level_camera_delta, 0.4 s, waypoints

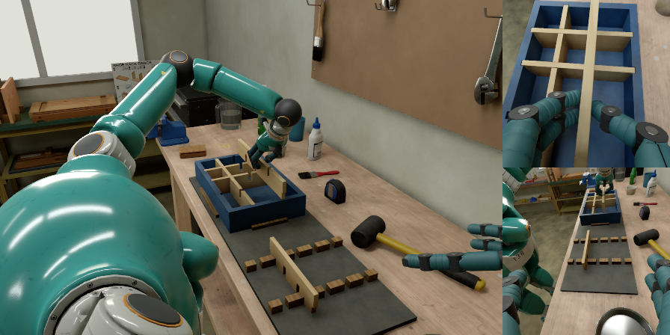R 271 332 431, -49 46 74, 86 11 50, 126, tips 0 -75 146, 12 74 147, -12 74 147. L 22 481 1056, -28 81 51, 91 6 42, 5, tips 0 11 144, 12 -11 146, -12 -11 146. Base. Camera 637, -1 43 90, 100 1 0

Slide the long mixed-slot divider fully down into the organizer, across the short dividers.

R500500500 L477517548500500501495t500475485i500521489m500521489 B500500500
